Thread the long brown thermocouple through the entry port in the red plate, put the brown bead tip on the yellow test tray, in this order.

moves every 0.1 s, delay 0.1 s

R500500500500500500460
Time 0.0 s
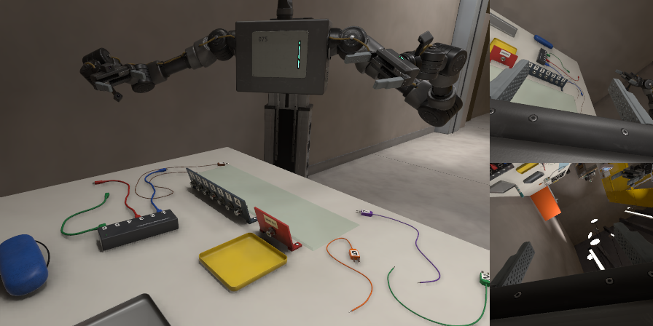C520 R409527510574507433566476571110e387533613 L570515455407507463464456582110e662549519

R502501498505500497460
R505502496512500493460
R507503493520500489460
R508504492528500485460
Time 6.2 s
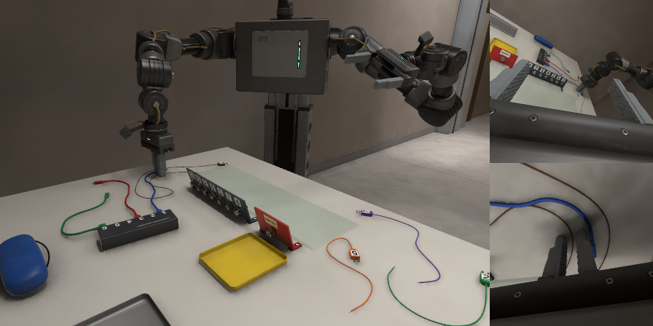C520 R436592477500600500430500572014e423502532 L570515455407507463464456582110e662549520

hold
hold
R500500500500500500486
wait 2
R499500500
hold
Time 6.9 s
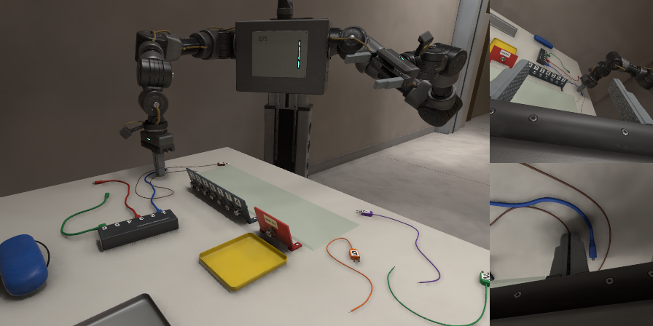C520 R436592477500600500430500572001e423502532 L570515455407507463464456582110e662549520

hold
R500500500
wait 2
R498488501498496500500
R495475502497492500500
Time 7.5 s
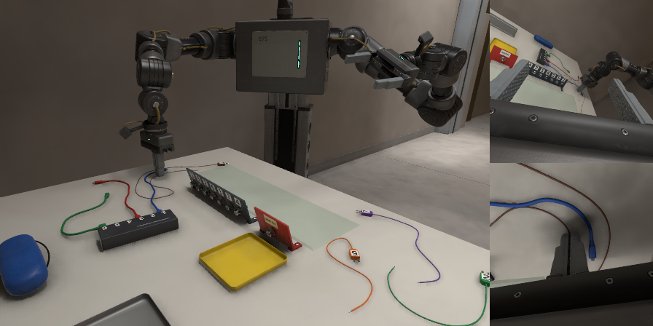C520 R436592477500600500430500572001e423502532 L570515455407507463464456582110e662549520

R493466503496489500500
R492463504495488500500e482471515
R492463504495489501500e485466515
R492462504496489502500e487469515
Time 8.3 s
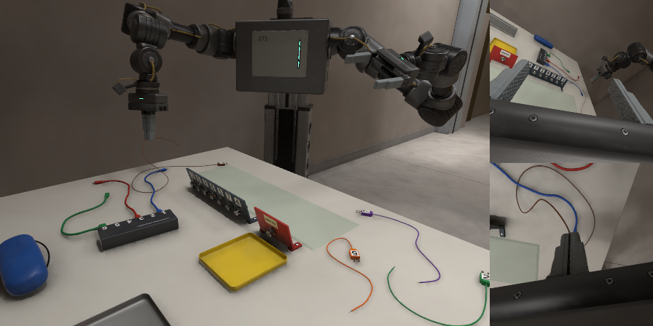C520 R429563479497599487412504547001e412479544 L570515455407507463464456582110e662549520

R493462505496492504500e496473515
R493462506496491505500e500467515
R495462508497492505500e500469516
R498462509497493504500e499474517
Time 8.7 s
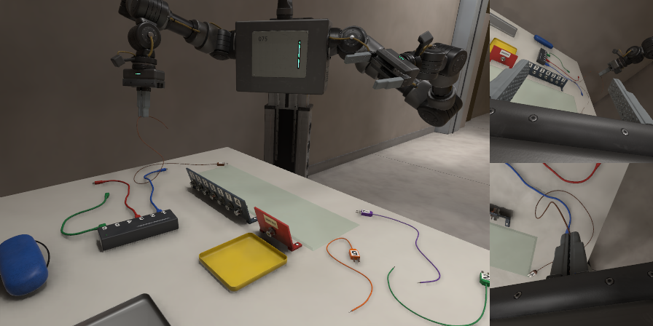C520 R426546481493598480407500536001e410466551 L569515455407507463464456582110e662549520

R500463511497494504500e500475518
R502464513498494504500e504470519
R504465514498494503500e504471519
R505465514498495503500e504475518
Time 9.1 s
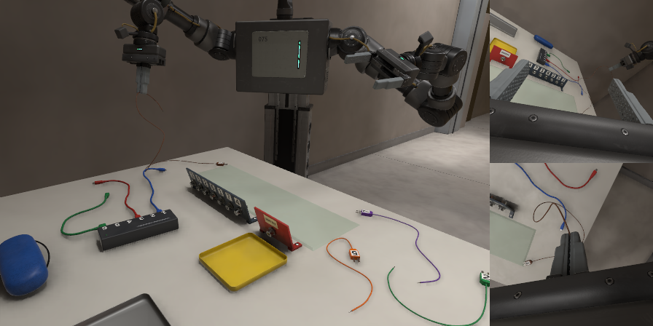C520 R426530486489596475404496526001e410454559 L569515455407507463464456582110e662549519

R505465515498495504500e507473520
R504465515499495504500e508472521
R505464515499495503500e507476520
R505467514498495503500e505480519
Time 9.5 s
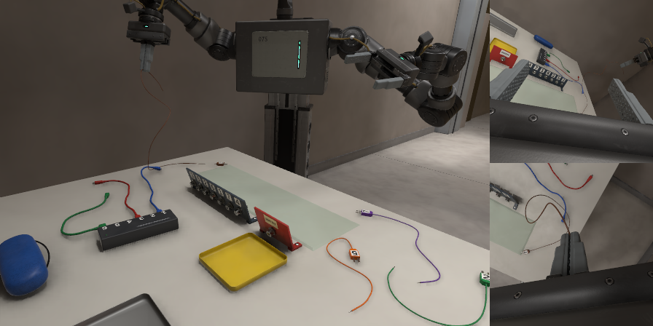C520 R428515492486595471402491519001e413443568 L569515455407507463464456582110e662549519

R504473512498496503500e507481518
R503479509499497502500e509482515
R501488504e507489509
R500496501
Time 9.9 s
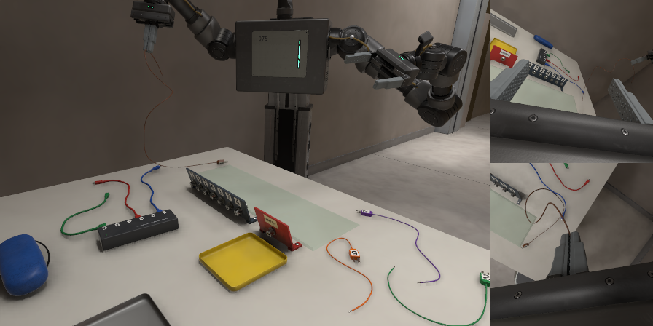C520 R430504497484593468402488513001e416434576 L570515455407507463464456582110e662549520

hold
hold
hold
hold
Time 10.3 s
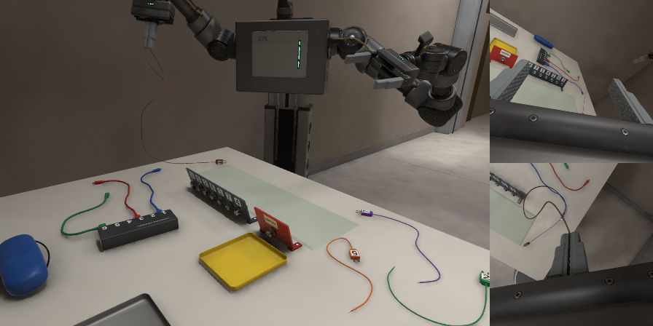C520 R430502498484593468402487513001e416433576 L569515455407507463464456582110e662549520

hold
hold
hold
hold
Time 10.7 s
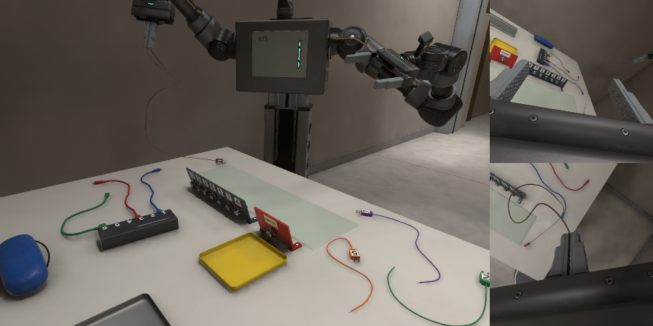C520 R430502498484593468402487513001e416433576 L570515455407507463464456582110e662549520

hold
hold
hold
hold
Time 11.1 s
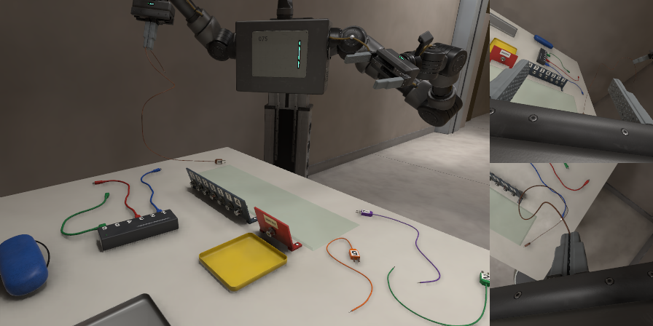C520 R430502498484593468402487513001e416433576 L570515455407507463464456582110e662549520

hold
hold
hold
hold
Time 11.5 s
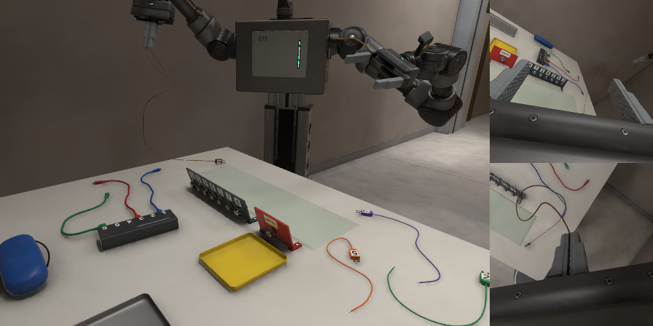C520 R430502498484593468402487513001e416433576 L570515455407507463464456582110e662549520

hold
hold
hold
hold
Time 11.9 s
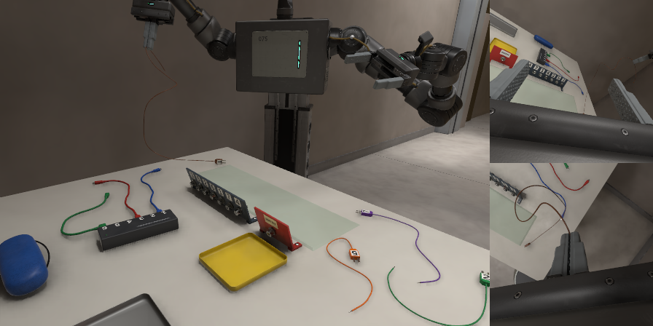C520 R430502498484593468402487513001e416433576 L570515455407507463464456582110e662549520

hold
hold
hold
hold
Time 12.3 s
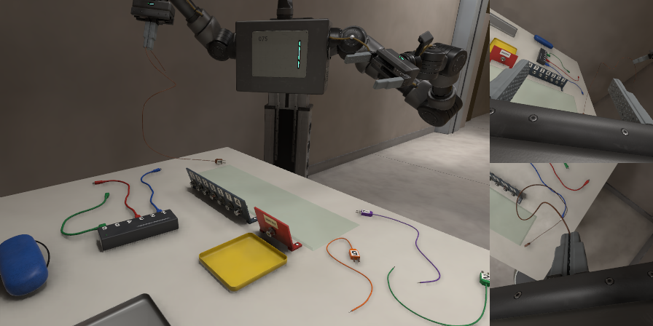C520 R430502498484593468402487513001e416433576 L570515455407507463464456582110e662549520

hold
hold
hold
hold
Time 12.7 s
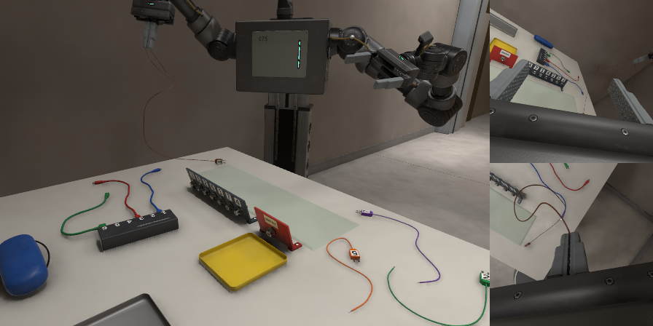C520 R430502498484593468402487513001e416433576 L570515455407507463464456582110e662549520

hold
hold
hold
hold
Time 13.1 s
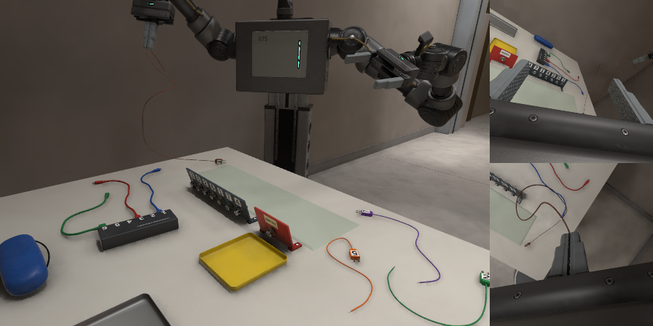C520 R430502498484593468402487513001e416433576 L570515455407507463464456582110e662549520

hold
hold
B500500501
B502500508
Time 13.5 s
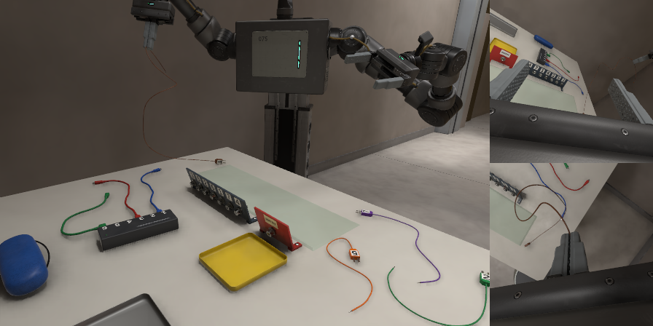C520 R430502498484593468402487513001e416433576 L570515455407507463464456582110e662549520

B504500519
R501500499 B507500533
R502500498 L502501499 B510500545
B512501554
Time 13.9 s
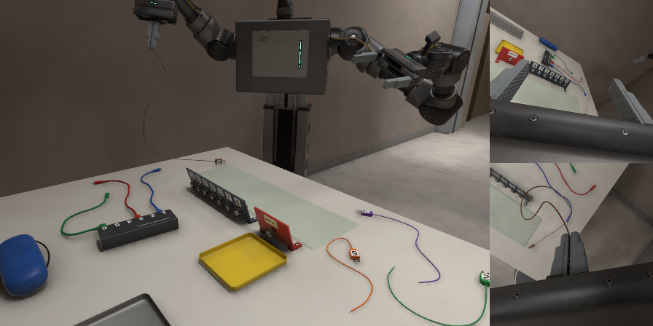C520 R435502490486593467401488507001e418433568 L577515455410507458459456580110e666549525

R502500499 L502500500 B513501562
R501500500 B515501569
R501500500 L501500501 B516501572
B516501574
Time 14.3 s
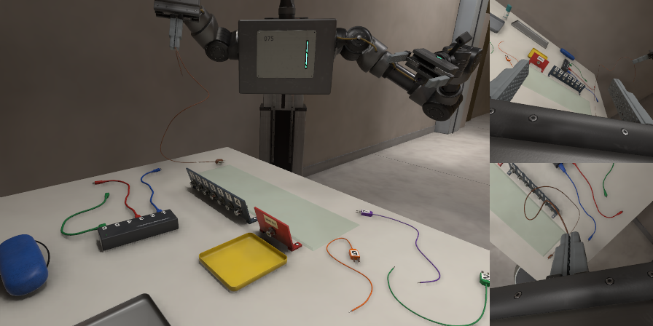C520 R455502469491593465401487491001e426433539 L600515458417507444447456573110e679549544

B516501575
B515501571
B514501565
B513501559
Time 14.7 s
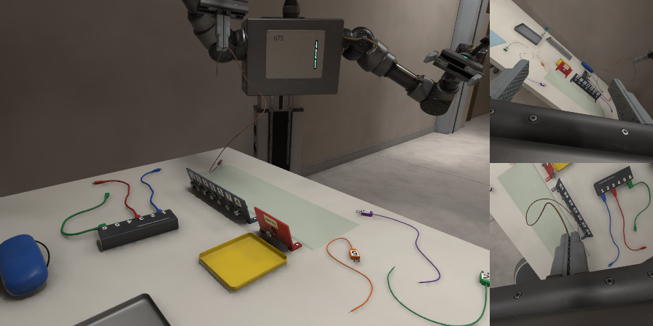C520 R491502444500593464407487467001e443433508 L634515469434507425431456557110e688549569

L499499500 B511501549
B508501538
R498500501 B506500525
L498499500 B503500512
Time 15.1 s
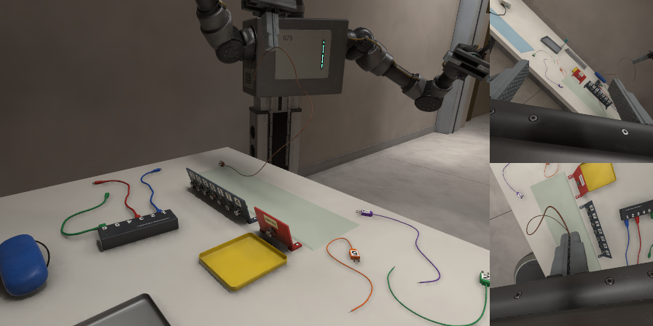C520 R516502433505593465413487453001e458433489 L654515480446507416423456546110e691549587

R497499501 L497499499
hold
hold
R500500500
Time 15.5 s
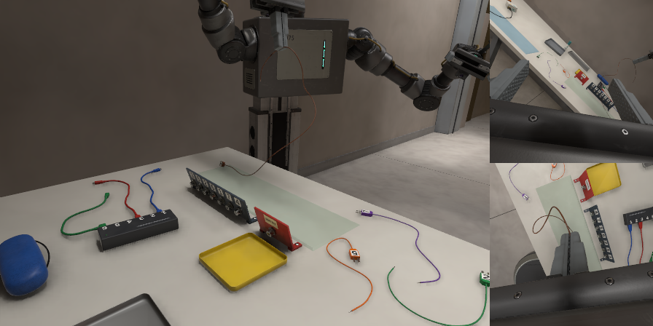C520 R518502432506593465414487451001e460433486 L655515481448507415422456544110e691549589

hold
hold
hold
hold
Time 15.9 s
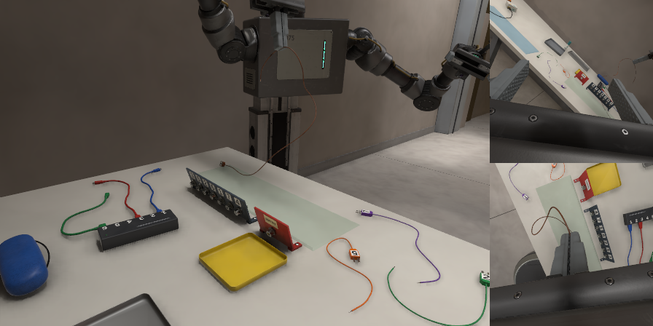C520 R518502432506593465414487451001e460433486 L656515481448507415422456544110e691549589

hold
R501502500500499500500
R503513500499494502500
R505526500498488504500
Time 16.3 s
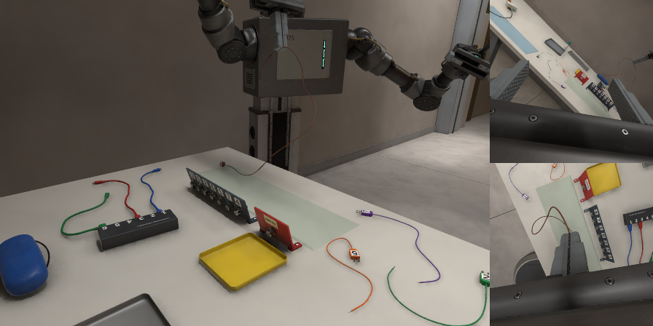C520 R518502432506593465414487450001e460434486 L656515481448507415422456544110e691549589

R507539499497482506500
R510547499496478506500e503518483
R510549499496477507500e505519482
R510550500496477507500
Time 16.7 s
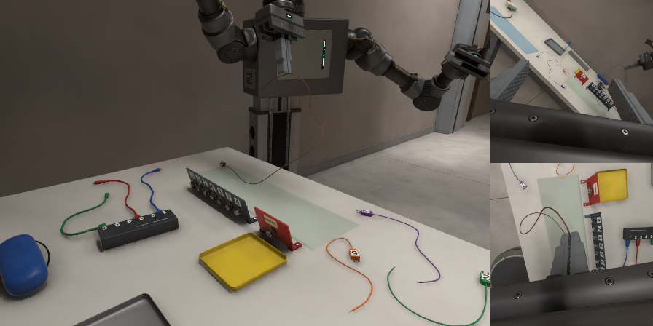C520 R522518431508592463430479432001e461440480 L655515481448507415422456544110e691549589

R511550500496477507500e505532476
R511551500496476507500e506535476
R510549500496476507500e507533479
R510545500495477507500e505536480
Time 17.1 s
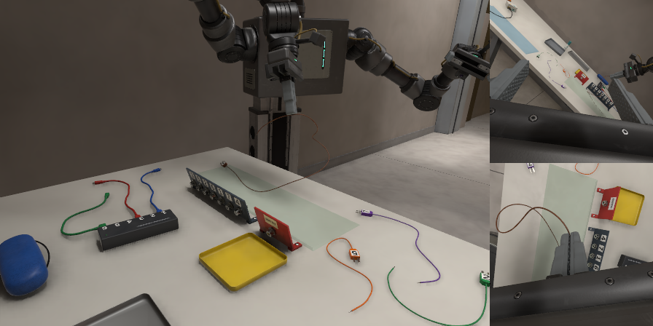C520 R526540431511591461461468414001e464452470 L656515481448507415422456544110e691549589

R509537499495477507500e503533484
R508529497496476507500e502525489
R508521496497476506500e501515494
R508515495497477506500
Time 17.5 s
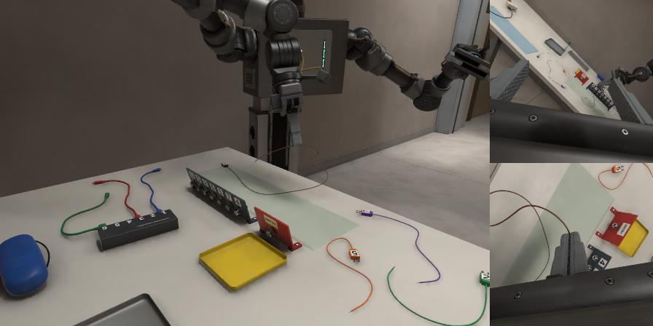C520 R530556430515590460497460408001e466465464 L655515481448507415422456544110e691549589

R507511495496476506500
R507510495496476507500
R507510495497476507500
R507510495497476507500e497514496
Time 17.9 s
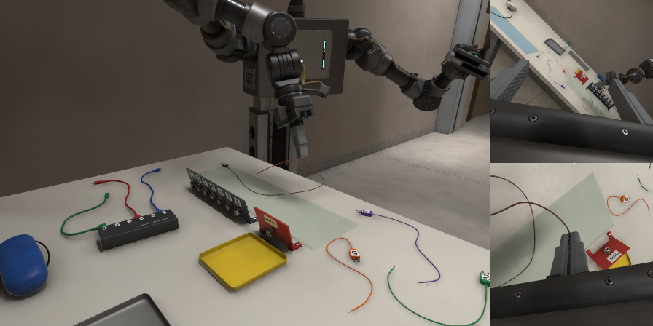C520 R533562428520590462532457416001e466469462 L655515481448507415422456544110e691549589

R506510495497476506500e498516496
R506511495496476507500
R506511494496477508500
R506512494497478510500
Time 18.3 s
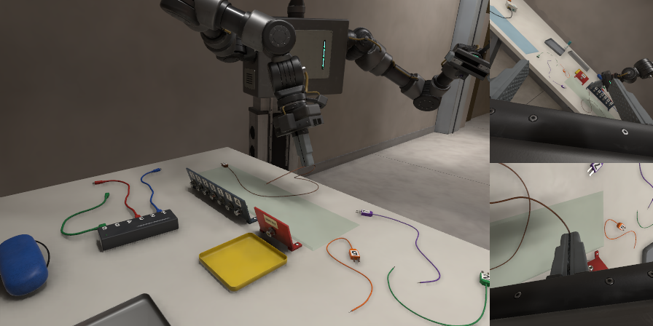C520 R536567426524591466564459435001e466474460 L655515481448507415422456544110e691549589

R504513492496479512500e517508495
R503513491496480514500e522510494
R502514489496481516500
R502513489496483516500e528506496
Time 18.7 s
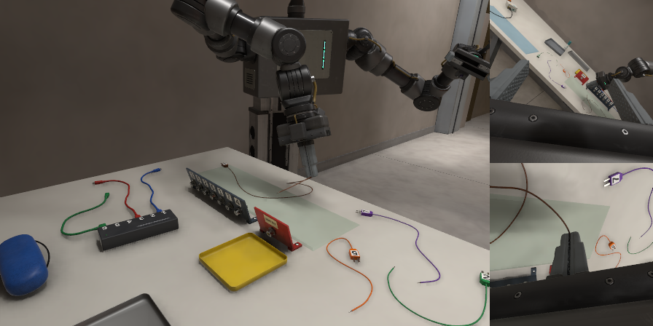C520 R538572423518593468587470462001e474478458 L656515481448507415422456544110e691549589

R502513490496484515500e526511496
R502512491496485514500e525511497
R501509492496488511500e518510498
R500506494497492508500e512511498
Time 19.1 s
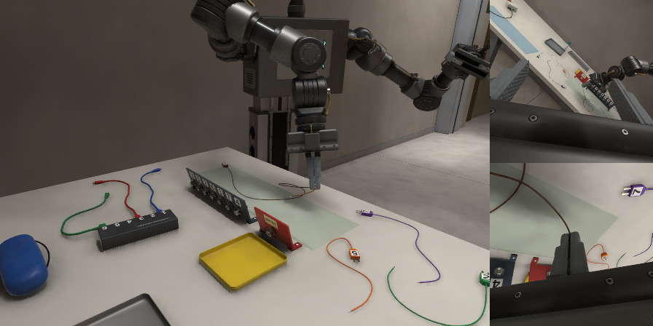C520 R539578418505594466598490486001e485481457 L656515481448507415422456544110e691549589

R500503498499496504500
R500501500
hold
hold
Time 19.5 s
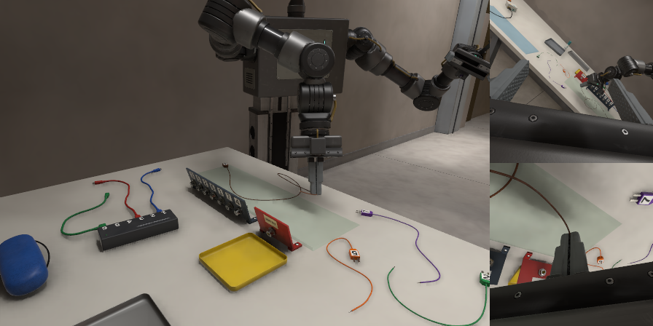C520 R539580417501593464600497494001e488484456 L655515481448507415422456544110e691549589

hold
hold
hold
hold
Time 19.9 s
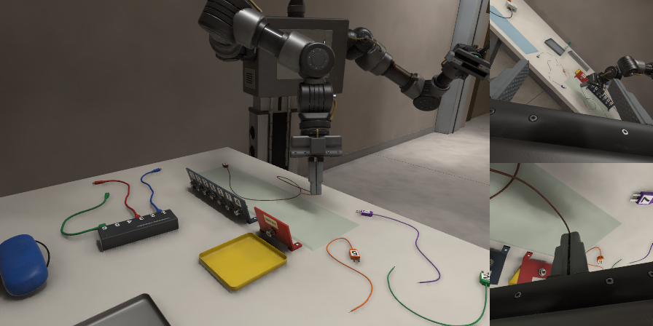C520 R539580417501593464600497494001e488484456 L655515481448507415422456544110e691549589

hold
R497500499502501497500
R494501499505501494500
R491501499506502493500
R492501499506502493500
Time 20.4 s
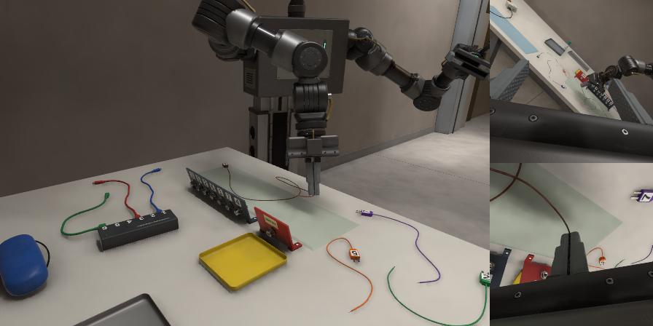C520 R538580416505595468599492492001e484485456 L656515481448507415422456544110e691549589

R492501499506502493500
R493501499506502493500
R494500499505501494500
R495500499504501495500
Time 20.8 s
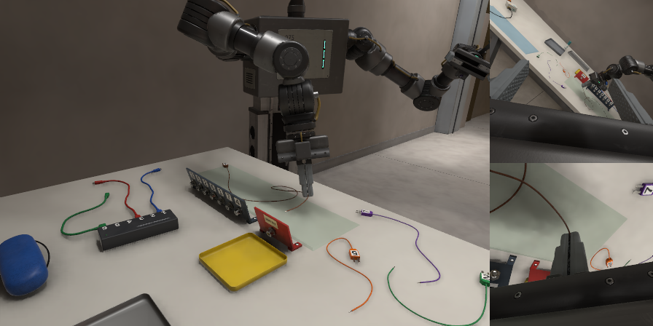C520 R535580416513596475598484488001e475486456 L656515481448507415422456544110e691549589

R496500500
R499499500501500499500
hold
hold
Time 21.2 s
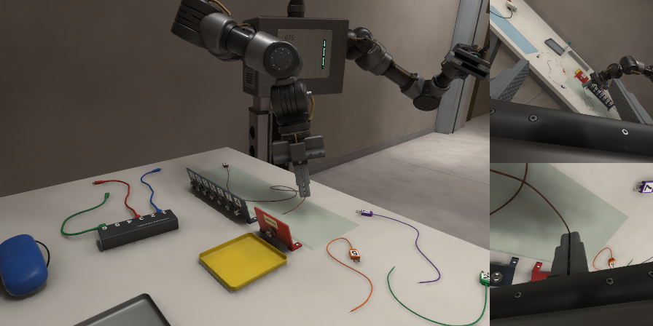C520 R533580416517596479597480487001e472487457 L655515481448507415422456544110e691549589

hold
R499500500502500500500
R498500501504500499500
R498501501505500499500
